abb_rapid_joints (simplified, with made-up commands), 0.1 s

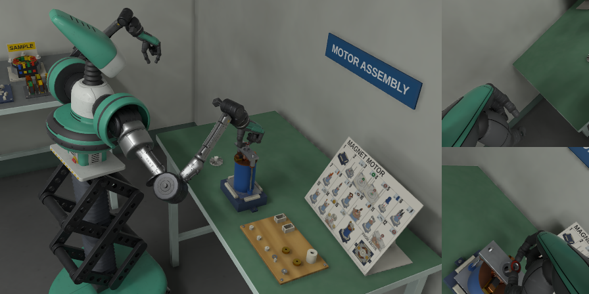R joints -2 62 47 115 73 -97 4, 391 -477 234, -2 2 -100, 100 0 -2, 9, tips 18 30 107, 18 62 108, 6 45 63, -10 43 56, -22 42 51. L joints 84 58 -35 123 -94 101 -146, 410 183 338, -1 0 -100, -91 42 1, 8, tips 15 -31 124, 15 -63 126, 7 -44 74, -10 -40 66, -22 -39 59. Torso joints 260. Base. Camera -631 -1512 1161, 55 64 -54, 77 -64 3
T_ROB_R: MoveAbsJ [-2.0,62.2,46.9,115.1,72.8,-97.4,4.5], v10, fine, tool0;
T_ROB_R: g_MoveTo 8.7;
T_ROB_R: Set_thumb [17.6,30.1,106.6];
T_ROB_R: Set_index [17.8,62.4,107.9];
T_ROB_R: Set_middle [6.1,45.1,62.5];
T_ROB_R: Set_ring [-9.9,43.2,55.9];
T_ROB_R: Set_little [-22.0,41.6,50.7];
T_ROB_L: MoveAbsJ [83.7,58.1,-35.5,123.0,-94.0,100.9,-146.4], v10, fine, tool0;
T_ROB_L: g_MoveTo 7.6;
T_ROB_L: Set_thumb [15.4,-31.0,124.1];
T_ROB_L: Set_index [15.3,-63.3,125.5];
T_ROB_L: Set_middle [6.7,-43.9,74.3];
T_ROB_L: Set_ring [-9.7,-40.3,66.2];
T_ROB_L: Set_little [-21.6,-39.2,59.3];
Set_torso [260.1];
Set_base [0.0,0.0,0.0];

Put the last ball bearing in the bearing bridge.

T_ROB_R: MoveAbsJ [-2.5,61.3,46.9,115.4,72.1,-96.9,4.1], v50, fine, tool0;
T_ROB_R: g_MoveTo 0.0;
T_ROB_R: Set_thumb [17.9,34.3,103.9];
T_ROB_R: Set_index [19.1,55.0,104.5];
T_ROB_R: Set_middle [6.1,44.3,63.1];
T_ROB_R: Set_ring [-10.1,43.4,55.8];
T_ROB_R: Set_little [-21.7,41.6,50.6];
T_ROB_L: g_MoveTo 7.3;
T_ROB_L: Set_thumb [15.4,-31.3,124.2];
T_ROB_L: Set_index [14.8,-62.4,125.0];
T_ROB_L: Set_ring [-9.6,-40.3,66.1];
T_ROB_L: Set_little [-21.2,-38.9,58.7];
